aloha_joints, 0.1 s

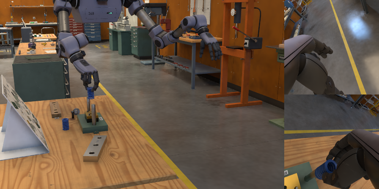R joints 30 10 80 28 -77 -29, 624 -288 208, 0 2 -100, 88 48 0, 25, tips 15 26 124, 22 66 125, 5 66 125, -12 43 56, -28 40 51. L joints 26 26 93 25 -82 1, 593 425 293, 0 0 -100, -100 0 0, 96, tips 15 12 123, 26 -105 124, 5 -106 125, -16 -106 122, -40 -102 103. Torso joints 686. Base. Camera 2120 -827 571, -85 46 -25, 48 88 -1
[0.452, 0.445, 1.627, 0.440, -1.427, 0.024, 1.00, 0.015, 0.012, 0.123, 0.026, -0.105, 0.124, 0.005, -0.106, 0.125, -0.016, -0.106, 0.122, -0.040, -0.102, 0.103, 0.516, 0.167, 1.389, 0.483, -1.344, -0.504, 0.26, 0.015, 0.026, 0.124, 0.022, 0.066, 0.125, 0.005, 0.066, 0.125, -0.012, 0.043, 0.056, -0.028, 0.040, 0.051, 0.686, 0.000, 0.000, 0.000]

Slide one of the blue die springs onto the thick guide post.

[0.451, 0.446, 1.628, 0.442, -1.427, 0.025, 1.00, 0.015, 0.012, 0.123, 0.026, -0.105, 0.124, 0.005, -0.106, 0.125, -0.016, -0.106, 0.122, -0.040, -0.102, 0.103, 0.545, 0.146, 1.307, 0.467, -1.297, -0.533, 0.10, 0.016, 0.041, 0.120, 0.021, 0.057, 0.123, 0.005, 0.059, 0.122, -0.012, 0.042, 0.056, -0.027, 0.040, 0.051, 0.686, 0.000, 0.000, 0.000]
